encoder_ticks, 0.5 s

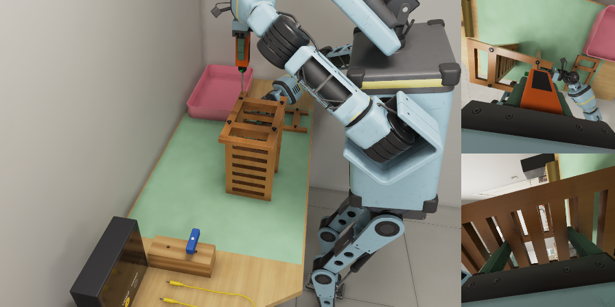R joints 63 46 -87 94 -5 44 -33, 398 -55 170, -4 100 0, 1 0 -100, 102. L joints 136 -5 -102 58 -54 98 -114, 467 -52 483, -1 2 -100, 10 -100 -2, 42. Torso joints 499. Base. Camera 163 1034 992, 23 -73 -64, -95 -30 0
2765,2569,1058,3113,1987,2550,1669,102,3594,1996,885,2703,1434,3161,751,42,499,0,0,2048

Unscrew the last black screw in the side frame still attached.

2762,2567,1060,3109,1988,2554,1666,66,3587,2004,882,2720,1427,3147,757,32,499,0,0,2048
